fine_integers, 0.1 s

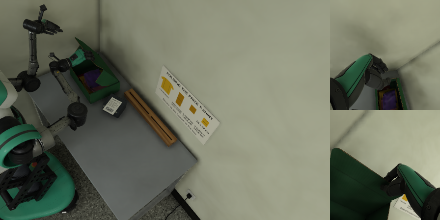R 614 124 334, 81 -9 -58, 58 -6 81, 0, tips 15 39 124, 20 51 126, 5 52 124, -13 52 122, -29 55 109. L 544 310 433, 75 -22 -62, -6 -96 27, 20, tips 15 -29 124, 21 -64 125, 4 -65 125, -12 -65 121, -28 -68 110. Base. Camera -18 -817 1534, 50 27 -82, 70 -69 19
61445,12432,33412,17155,15457,7871,0,1516,3907,12412,1958,5117,12554,471,5197,12418,-1300,5160,12215,-2883,5480,10914,54410,31047,43350,26073,877,11937,2032,1505,-2921,12414,2075,-6436,12480,426,-6472,12496,-1248,-6544,12125,-2773,-6764,10951,0,0,0

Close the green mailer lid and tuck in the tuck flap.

60423,12629,32448,16814,14948,8277,0,1995,7144,10802,1950,3327,11738,408,4619,12060,-1189,4424,11865,-2874,5374,10891,54411,31070,43339,26072,880,11936,2019,1525,-2934,12494,2074,-6433,12468,424,-6470,12492,-1251,-6593,12130,-2759,-6799,10948,2,1,0
